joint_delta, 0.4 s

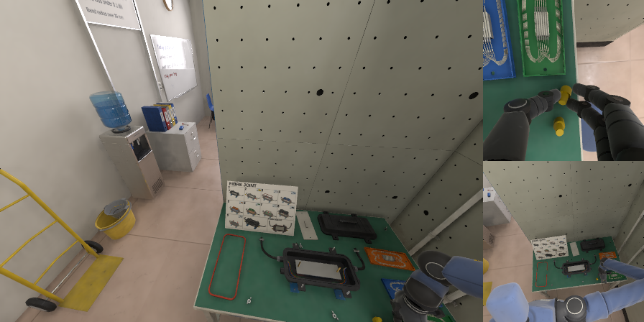R joints 67 80 -109 120 -66 -28 -46, 375 -580 40, -11 -18 -98, -99 12 9, 14, tips 0 -16 177, 15 25 178, -15 16 177. Torso joints 892. Base. Camera 141 2 925, 81 12 -57, 14 -99 -1

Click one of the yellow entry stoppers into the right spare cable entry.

R553352414467316487710486t500503499i500499500m500495498 B500500500
